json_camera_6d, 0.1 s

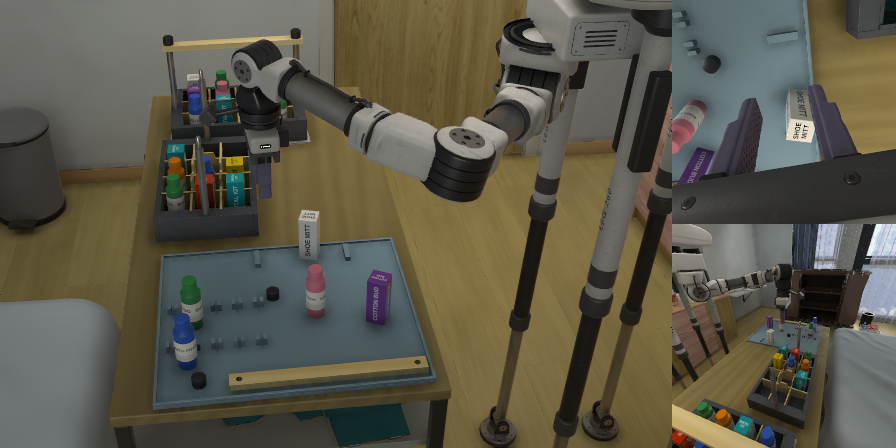R -126 -69 1454, -1 82 58, -21 -56 80, 37. Base. Camera 959, 0 -82 -58
{"arm": {"position": [-0.126, -0.069, 1.454], "rotation": [-0.978, 0.114, -0.177, -0.211, -0.565, 0.798], "gripper": 0.037}, "base": [0.000, 0.000, 0.000]}

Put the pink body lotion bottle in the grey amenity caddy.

{"arm": {"position": [-0.096, -0.043, 1.415], "rotation": [-0.974, 0.131, -0.187, -0.228, -0.560, 0.796], "gripper": 0.037}, "base": [0.000, 0.000, 0.000]}
